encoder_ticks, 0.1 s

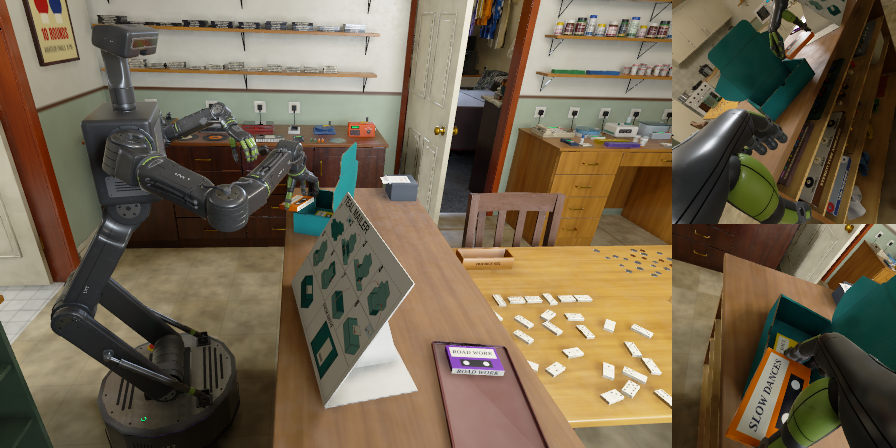R joints 71 44 -66 102 80 -66 8, 502 -109 1008, -8 7 -99, 68 73 -1, 96, tips 16 -16 121, 22 105 125, 4 105 126, -13 104 122, -28 99 105. L joints -10 63 26 117 105 -75 -41, 368 323 1022, 13 -22 -97, -51 82 -25, 72, tips 15 -3 124, 21 -90 125, 4 -90 125, -13 -91 122, -27 -92 108. Torso joints 455. Base. Camera 247 -1322 1538, 27 85 -44, 96 -29 3
2856,2552,1295,3206,2954,1302,2145,96,16,-16,121,22,105,125,4,105,126,-13,104,122,-28,99,105,1932,2763,2342,3375,3246,1198,1578,72,15,-3,124,21,-90,125,4,-90,125,-13,-91,122,-27,-92,108,455,0,0,2048

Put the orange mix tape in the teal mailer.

2878,2442,1284,3063,2952,1303,2062,90,15,-5,124,21,95,127,5,102,125,-12,102,122,-28,100,104,1932,2762,2343,3376,3247,1197,1578,72,15,-3,124,21,-90,125,4,-90,125,-13,-90,122,-27,-91,108,455,0,0,2048
